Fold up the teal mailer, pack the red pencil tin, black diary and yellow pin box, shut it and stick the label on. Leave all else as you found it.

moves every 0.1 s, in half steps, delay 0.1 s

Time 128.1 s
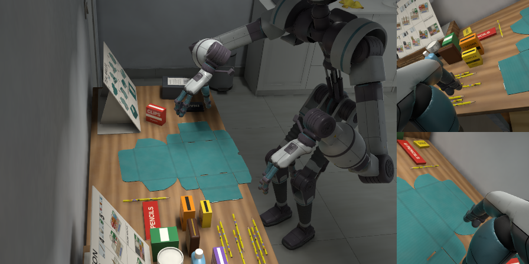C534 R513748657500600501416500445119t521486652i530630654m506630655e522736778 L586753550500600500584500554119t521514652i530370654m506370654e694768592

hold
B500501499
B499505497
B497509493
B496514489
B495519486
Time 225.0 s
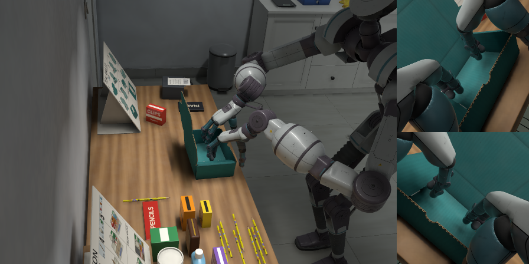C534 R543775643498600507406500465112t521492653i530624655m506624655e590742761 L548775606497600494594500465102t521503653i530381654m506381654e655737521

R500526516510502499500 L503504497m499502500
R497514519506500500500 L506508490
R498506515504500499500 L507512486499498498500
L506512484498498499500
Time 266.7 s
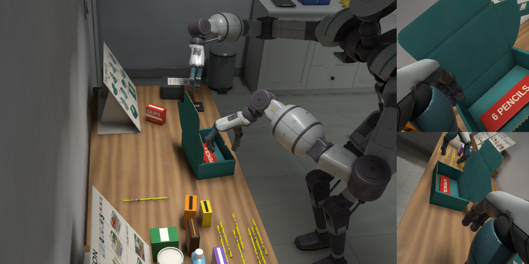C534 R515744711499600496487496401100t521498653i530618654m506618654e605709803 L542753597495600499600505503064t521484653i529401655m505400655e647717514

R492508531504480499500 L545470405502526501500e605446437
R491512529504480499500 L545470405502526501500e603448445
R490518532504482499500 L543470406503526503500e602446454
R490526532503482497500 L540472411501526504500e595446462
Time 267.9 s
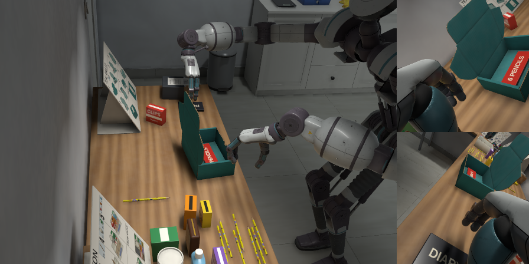C534 R511765725500600498512498401100t521498653i530618654m506618654e603714799 L558741562491600503594509468064t521484653i529401655m505400655e687696494

R500514500
R502506499
hold
hold
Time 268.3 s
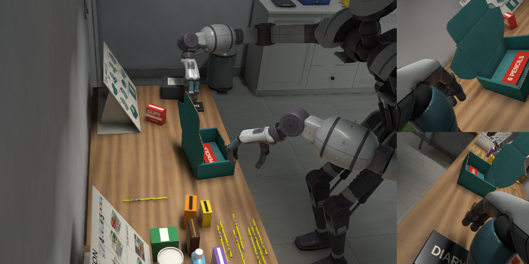C534 R512768725500600498512498401100t521498653i530618654m506618654e604715799 L558742562492600503594509468064t521484653i529401655m505400655e687696494

R500522500
R498544501
R500552500
R499542502500502500500
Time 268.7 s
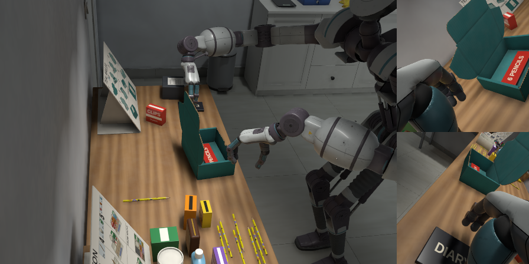C534 R511775725500600498512498401100t521498653i530618654m506618654e604718798 L558742562492600503594509468064t521484653i529401655m505400655e687696494

R501536502
R500530500
R500528500
R500528500
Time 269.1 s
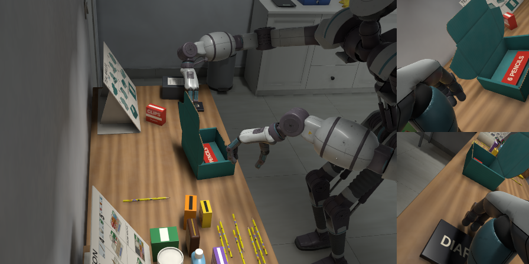C534 R511782725500600498511498401100t521498653i530618654m506618654e605721797 L558741562491600503594509468064t521484653i529401655m505400655e687696494

R500518500e500500500
hold
hold
hold
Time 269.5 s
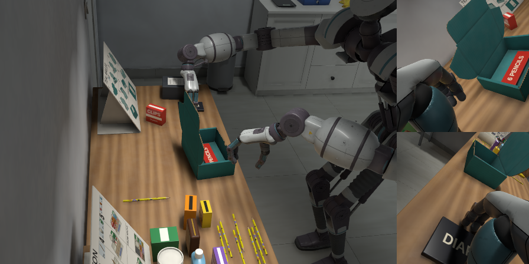C534 R511783725500600498511498401101t521497653i530618654m506618654e604721797 L559741562491600503594509468064t521484653i529401655m505400655e687696494

R500506500t500504500i500496500m500496500
R500502500t500506500i500494500m500495500
Ri500494500
Rt500506500i500494500m500495500
Rt500507500i500494500m500495500
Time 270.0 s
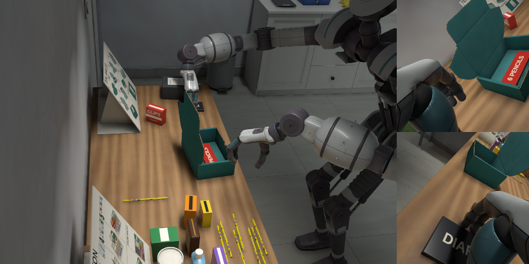C534 R511783725500600499511499401092t521500653i530612654m506614654e604721797 L558742562492600503594509468064t521484653i529401655m505400655e687696494

Ri500494500m500495500
Rt500507500i500494500m500495500
Rt500507500i500494500m500495500
Rt500507500i500494500m499495500
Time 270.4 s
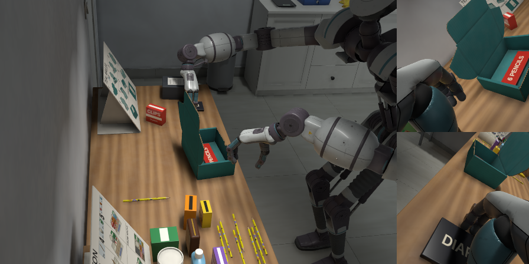C534 R511783725500600499511499401081t521505653i530605654m506608654e604721797 L558741562491600503594509468064t521484653i529401655m505400655e687696494

Rt500502500i500499500m499495500
Rm500495500
Rt500503500i500499500m500500501
Rt501513501i500493500m500499500
Rt501522500i500488500m500496500
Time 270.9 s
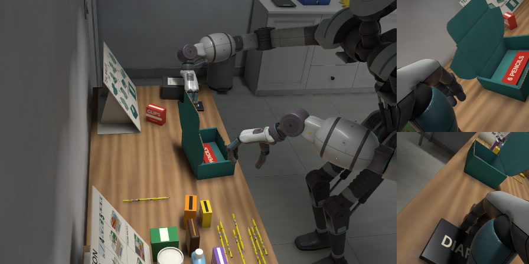C534 R511783725500600499511499401078t521506653i530604654m506604654e604721797 L558741562491600503594509468064t521484653i529401655m505400655e687696494

Rt501528499i500484499m500493499
hold
Rt501527498i499483498m500492499
hold
R502500499
R500484500
R500464500
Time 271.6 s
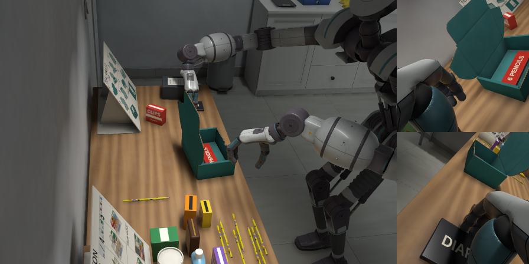C534 R511783725500600499511499401074t521508653i529602655m505603655e604720797 L558742562492600503594509468064t521484653i529401655m505400655e687696494

R500442500
R500426500
R501410498
R502402491e490464509
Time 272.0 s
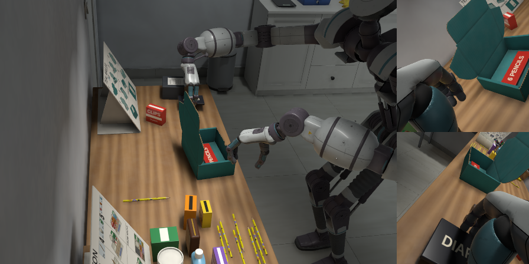C534 R511772725500600498511498401074t521508653i529602655m505603655e604717798 L558741562492600503594509468064t521484653i529401655m505400655e687696494

R504402476500498500500e484466502
R508408459e479476491
R511428435499496498500e474488480
R515452415499494498500e469498471
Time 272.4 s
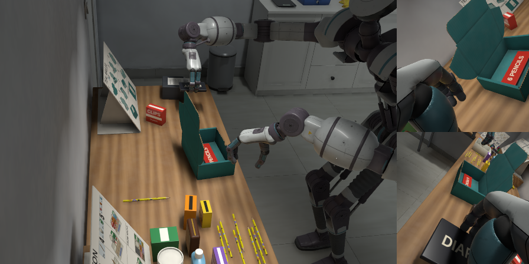C534 R512751720500600499512499401074t521508653i529602655m505603655e601711799 L558741562492600503594509468064t521484653i529401655m505400655e687696494

R517476402
R518486398500496500500
R520496397500494500500
R520498397498494501500
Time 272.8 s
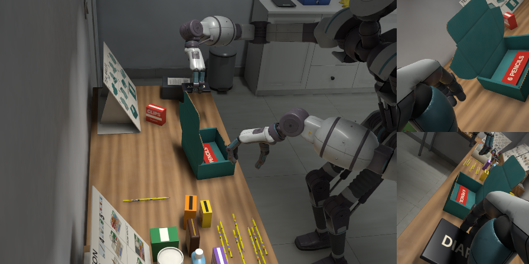C534 R516744700500600499515499401074t521508653i529602655m505603655e594712791 L558742562492600503594509468064t521484653i529401655m505400655e687696494

R520498397498496501500e467512453
R520498397498496501500e466510451
R518500398498496501500e467512445
R520500397498494501500e467514440
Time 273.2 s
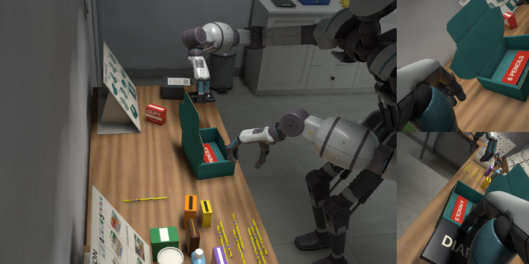C534 R520744678500600499519499402074t521508653i529602655m505603655e587715781 L558741562492600503594509468064t521484653i529401655m505400655e687696494

R521500399500494500500e466512437
R521500399500496500500e468512434
R518498398498496501500e470510434
R520500397498496501500
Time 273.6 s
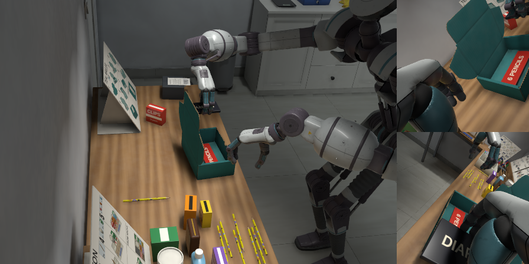C534 R525744656501600499522499403074t521508653i529602655m505603655e580717767 L558742562492600503594509468064t521484653i529401655m505400655e687696494

R519508402500496500500
R518516406498494501500
R516532419
R515548432498498501500
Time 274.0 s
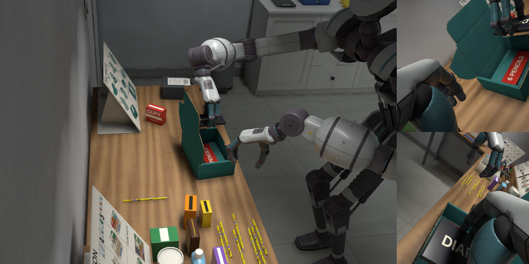C534 R529746634501600499526498403074t521508653i529602655m505603655e574720751 L558741562492600503594509468064t521484653i529401655m505400655e687696494

R510554452501498502500e499520465
R506550467e501516479
R502530485
R503510495498498501500
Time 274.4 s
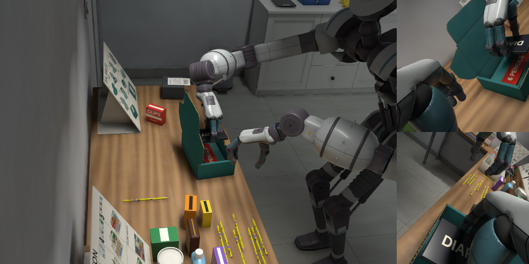C534 R531756623500600499527499404074t521508653i529602655m505603655e573724742 L558741562492600503594509468064t521484653i529401655m505400655e687696494

hold
hold
R493522498
R486546495
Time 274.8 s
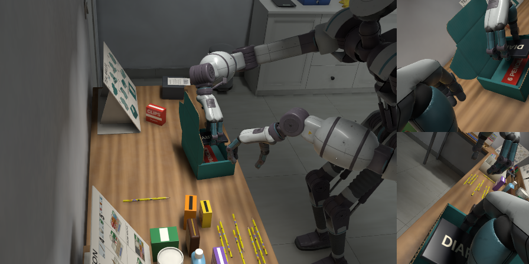C534 R531758622500600498528498404074t521508653i529602655m505603655e574726742 L558741562491600503594509468064t521484653i529401655m505400655e687696494

R486562495
R489562497
R494558500
R496546501
